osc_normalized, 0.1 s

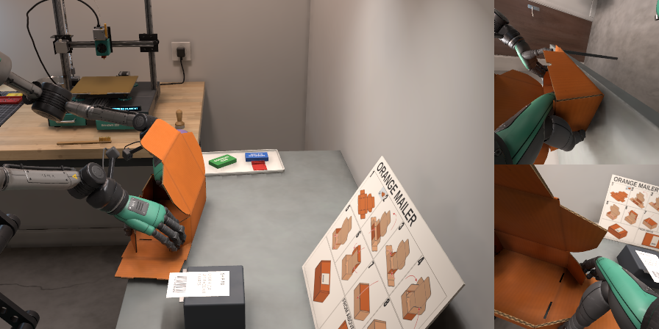R 532 -136 911, 7 40 -91, 98 -18 0, 96, tips 15 -18 120, 21 102 125, 4 102 126, -12 97 121, -28 97 105. L 579 112 880, 65 -6 -75, 15 99 5, 5, tips 14 -31 125, 21 -52 125, 4 -51 126, -13 -50 121, -27 -50 109. Base. Camera 691 -1223 1571, 4 91 -41, 100 -4 -1

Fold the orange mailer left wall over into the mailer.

[0.000, 0.005, -0.020, 0.000, 0.000, 0.000, -1.00, 0.000, 0.000, 0.000, 0.000, 0.000, 0.000, 0.000, 0.000, 0.000, 0.000, 0.000, 0.000, 0.000, 0.000, 0.000, -0.006, -0.004, 0.003, -0.013, 0.075, -0.004, 1.00, 0.000, 0.000, 0.000, 0.000, 0.000, 0.000, 0.000, 0.000, 0.000, 0.000, 0.000, 0.000, 0.000, 0.000, 0.000, 0.000, 0.000, 0.000]
